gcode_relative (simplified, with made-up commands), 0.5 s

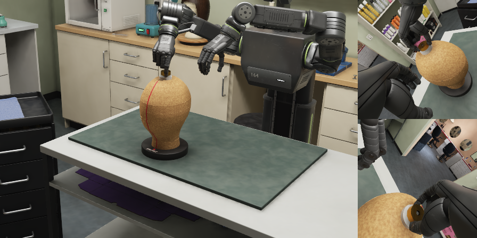R 671 -101 1151, 2 -3 -100, 90 43 1, 14, tips 5 23 104, 15 61 106, 5 38 58, -9 35 52, -18 34 47. L 594 18 1164, 0 0 -100, -87 50 0, 45, tips 13 -10 104, 18 -68 105, 3 -68 106, -11 -69 102, -23 -70 91. Base. Camera 1912 842 1591, -76 -54 -36, -59 81 2

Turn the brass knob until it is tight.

T1 G91 G1 X0.1 Y-0.6 Z-0.1 A0.0 B0.0 C0.0 S20.5
T1 M100 (thumb) -3.0 -15.9 2.9
T1 M100 (index) -2.6 16.5 2.2
T2 G91 G1 X0.2 Y-0.5 Z-0.1 A0.0 B0.0 C0.0 S45.1
